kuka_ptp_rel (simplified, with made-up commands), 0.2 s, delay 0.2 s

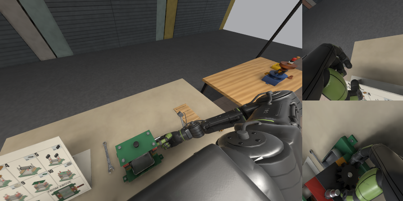R joints 41 81 -101 124 -8 11 -165, 254 -151 869, 2 100 2, 39 1 -92, 54, tips 15 12 124, 24 82 125, 8 80 125, -10 42 58, -22 41 53. L joints 117 71 -90 125 -106 103 -99, 412 334 1159, 0 0 -100, -83 -56 0, 14, tips 17 -26 106, 17 -68 107, 6 -43 74, -10 -40 66, -21 -39 59. Torso joints 454. Base. Head -28 47. Camera 91 -38 1423, 60 -32 -73, -47 -88 0

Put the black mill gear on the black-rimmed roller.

R: PTP_REL {A1 -0.15, A2 0.97, A3 0.25, A4 -0.58, A5 -0.08, A6 1.55, A7 -0.04}
R: GRIP(55.7)
R: SET_index({index_x 0.0, index_y -1.8, index_z 0.0})
R: SET_little({little_x -0.3, little_y 0.1, little_z 1.0})
